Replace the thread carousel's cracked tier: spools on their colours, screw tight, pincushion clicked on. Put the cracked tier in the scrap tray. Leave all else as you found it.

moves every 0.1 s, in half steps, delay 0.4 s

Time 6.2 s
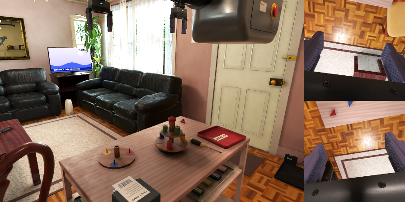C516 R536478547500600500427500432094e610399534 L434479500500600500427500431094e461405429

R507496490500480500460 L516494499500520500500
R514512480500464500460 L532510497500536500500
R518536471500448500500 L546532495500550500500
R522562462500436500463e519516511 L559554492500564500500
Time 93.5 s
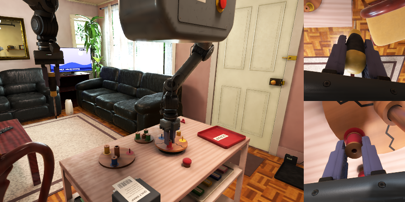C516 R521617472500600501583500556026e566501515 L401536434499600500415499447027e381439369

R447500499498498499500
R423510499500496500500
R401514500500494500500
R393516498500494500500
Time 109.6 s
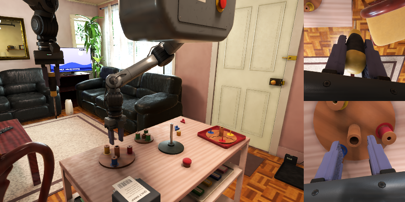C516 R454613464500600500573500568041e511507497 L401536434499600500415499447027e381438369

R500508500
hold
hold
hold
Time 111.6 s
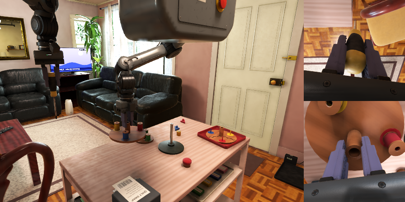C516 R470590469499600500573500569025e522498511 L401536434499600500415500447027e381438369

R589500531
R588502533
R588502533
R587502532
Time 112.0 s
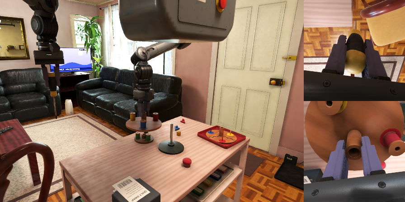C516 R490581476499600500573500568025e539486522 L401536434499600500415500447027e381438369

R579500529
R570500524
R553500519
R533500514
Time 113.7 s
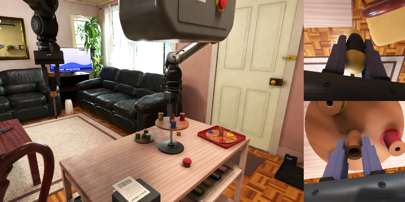C516 R525587489500600500573500569025e581479520 L401536434499600500415499447027e381438369

hold
R500510500
R500524500
R500542500
R500556500
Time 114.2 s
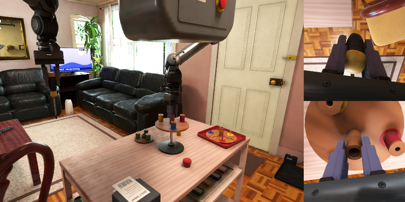C516 R525588489500600500573500569025e581479520 L401536434499600500415499448027e381438369

R500564500
R500566500
R500562500
R500556500
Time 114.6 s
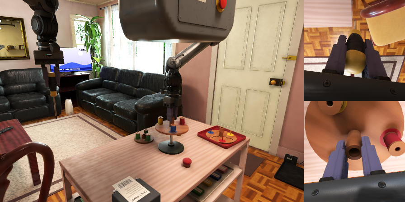C516 R525594489500600500573500569025e580482520 L401536434499600500415499447027e381438369

R500542500
R500526500
R500512500
R499504502500500500516
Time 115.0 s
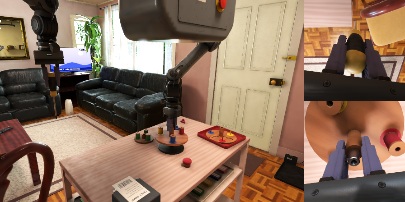C516 R525609489500600500573500569025e576490518 L401536434499600500415499447027e381438369

hold
hold
hold
hold
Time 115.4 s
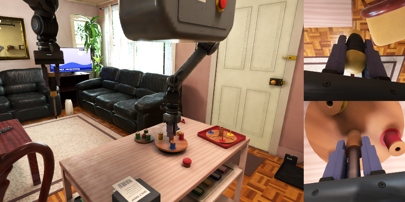C516 R525615489500600500573500569025e573493517 L401536434499600500415499448027e381438369

hold
R500498500
R500488500e497490505
R500472500
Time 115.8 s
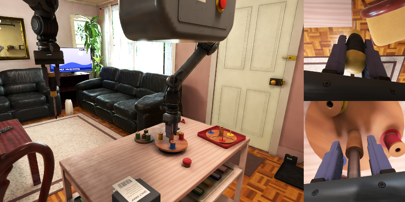C516 R525616489500600500573500569041e573494517 L401536434499600500415499447027e381438369

R500448500
R500428500
R502422501
R500428500
R500448500
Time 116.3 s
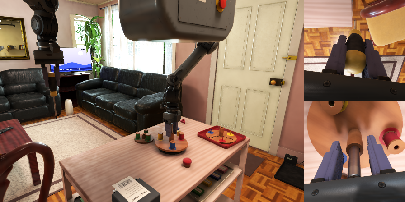C516 R525613489500600500573500569041e574491518 L401536434499600500415499447027e381438369

R499472502500500500494
R490488506
R478498514
R455512530
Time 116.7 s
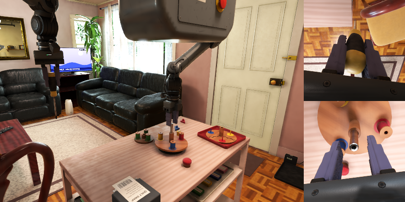C516 R525596489500600500573500568041e579483520 L401536434499600500415500447027e381438369

R436526543
R418540552e420524511
R410550559
R407556560
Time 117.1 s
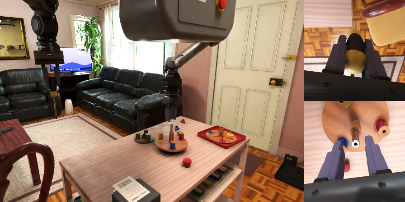C516 R523592491499600500573500568035e579482520 L401536434499600500415499447027e381438369

R414556556
R430550544
R449540533
R473524520502502501500
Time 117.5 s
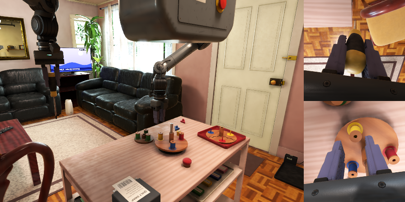C516 R506601502500600500573500568035e563487522 L401536434499600500415499447027e381439369

R489510510
hold
hold
R500500500
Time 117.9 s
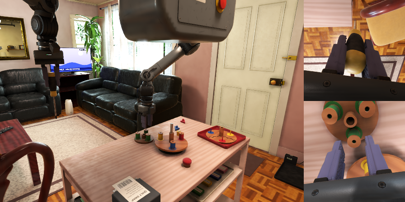C516 R490612512500600500573500569035e546494519 L401536434499600500415499447027e381439369

hold
R500502500
R498512499
R498524499498498499500
R496544498
R499556502
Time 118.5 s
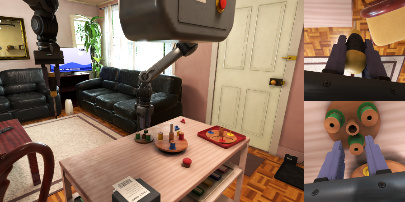C516 R488613513500600500573500568035e545495519 L401536434499600500415499447027e381439369

R501552498
R500540500
R499522502
R500508500502500501482
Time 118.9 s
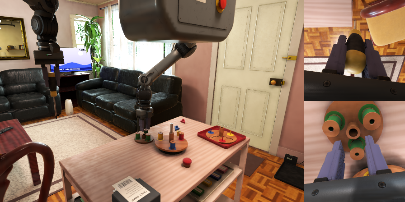C516 R488619514500600500573500569035e542499517 L401536434499600500415499447027e381439369

hold
hold
hold
hold
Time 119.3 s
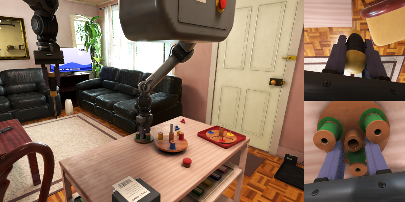C516 R488628513500600499573500569035e539504513 L401536434499600500415499447027e381439369

hold
R500496500500500500490
R500486500500500500490
R500474500
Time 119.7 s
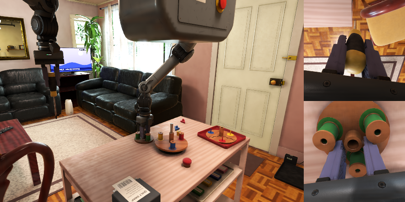C516 R488628513500600500573500569025e539504513 L401536434499600500415499447027e381439369

R499452502
R501432498e518458526
R509420495
R521418488
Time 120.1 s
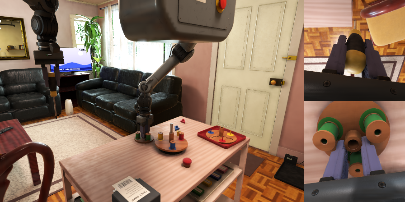C516 R488627513500600500573500569025e540503514 L401536434499600500415499447027e381439369

R541420473
R558420461
R571422452
R581428445
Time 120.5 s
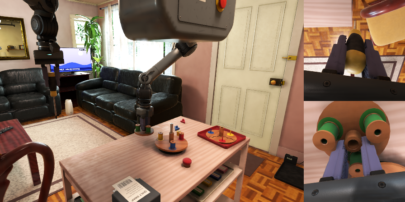C516 R488613513499600501573500568025e545495519 L401536434499600500415499447027e381438369

R585448443
R585468441
R578488446
R566500454e545488490
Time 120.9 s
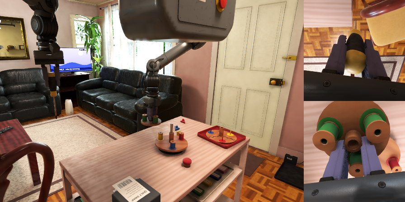C516 R501595505499600501573500568025e561485523 L401536434499600500415500447027e381438369

R547504467e526492492
R529504481e518500491
R513502491498500499500
R504500497
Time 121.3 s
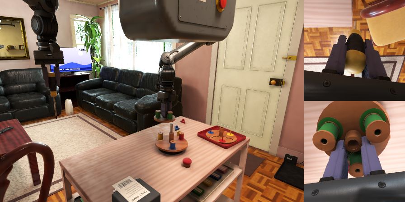C516 R519587492499600500573500568025e577480521 L401536434499600500415500447027e381438369

hold
hold
R499506502
R499512502502500501500
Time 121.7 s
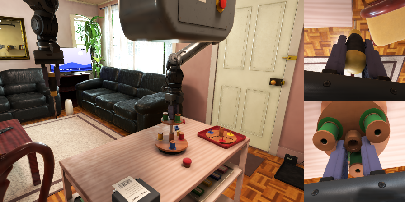C516 R526588487500600500573500568025e582479520 L401536434499600500415500447027e381438369

R500518500
R500522500
R500520500
R500516500
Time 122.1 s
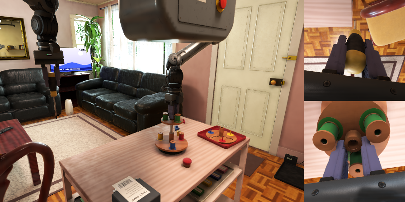C516 R526588487500600500573500568025e582480520 L401536434499600500415499447027e381438369

hold
R500502500
hold
hold
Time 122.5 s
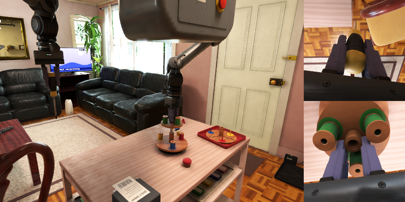C516 R526593487500600500573500568025e581482520 L401536434499600500415499447027e381438369

R500512500
R500526500
R500538500
R499546502
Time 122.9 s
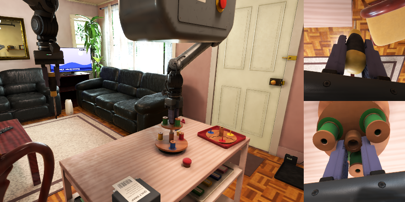C516 R526594487500600500573500568025e581482520 L401536434499600500415499447027e381438369

R500538500
R500522500
R499510502
R499504502500500500510
